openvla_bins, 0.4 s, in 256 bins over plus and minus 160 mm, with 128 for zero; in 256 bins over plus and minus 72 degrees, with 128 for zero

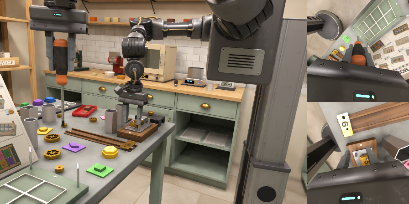R -85 74 927, -7 97 24, -91 -16 39, 47. L -208 -83 520, -7 97 24, -98 -3 -17, 29. Base. Camera 388, 7 -97 -24

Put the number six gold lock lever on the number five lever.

123 174 91 128 128 128 110 128 128 128 128 128 128 0 128 128 128
